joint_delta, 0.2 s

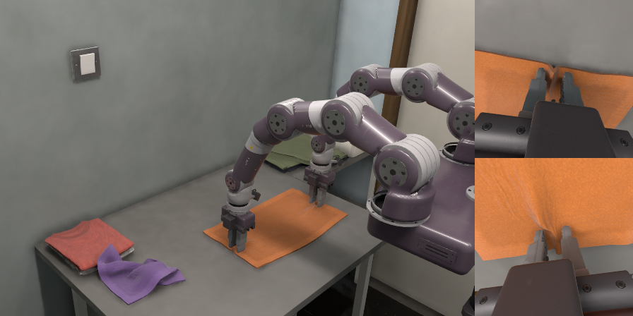R joints 2 68 21 68 0 22 -91, 504 -204 796, 0 0 -100, 100 -2 0, 22. L joints -1 68 28 57 0 27 87, 524 181 796, 1 0 -100, 100 -7 1, 22. Torso joints 808. Base. Camera -297 1094 1667, 61 -67 -43, -73 -68 2

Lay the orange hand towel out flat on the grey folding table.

R500504500498500499500495 L500506498495500501500495 B500500500
